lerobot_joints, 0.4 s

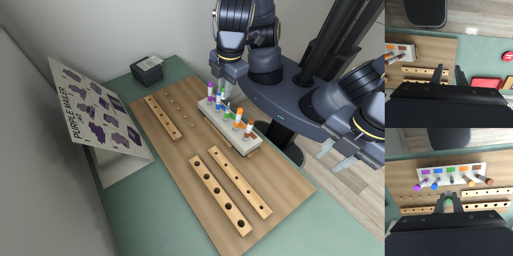R joints -29 25 4 95 -20 72 44, 413 -51 207, 0 0 -100, 6 100 0, 17. L joints -7 5 -6 104 -20 73 4, 388 274 218, 0 0 -100, 6 100 0, 30. Torso joints 466. Camera 742 252 611, -33 -50 -80, -80 59 -4
{"right_j1.pos": -28.5, "right_j2.pos": 24.9, "right_j3.pos": 4.0, "right_j4.pos": 95.5, "right_j5.pos": -19.9, "right_j6.pos": 71.7, "right_j7.pos": 44.1, "right_grip.pos": 16, "left_j1.pos": -7.4, "left_j2.pos": 5.3, "left_j3.pos": -6.2, "left_j4.pos": 103.6, "left_j5.pos": -20.4, "left_j6.pos": 72.5, "left_j7.pos": 4.1, "left_grip.pos": 27, "t1.pos": 466.4}

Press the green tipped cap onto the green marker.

{"right_j1.pos": -30.2, "right_j2.pos": 25.1, "right_j3.pos": 4.5, "right_j4.pos": 98.7, "right_j5.pos": -19.7, "right_j6.pos": 69.2, "right_j7.pos": 47.1, "right_grip.pos": 0, "left_j1.pos": -7.4, "left_j2.pos": 5.3, "left_j3.pos": -6.2, "left_j4.pos": 103.6, "left_j5.pos": -20.4, "left_j6.pos": 72.5, "left_j7.pos": 4.1, "left_grip.pos": 27, "t1.pos": 466.4}
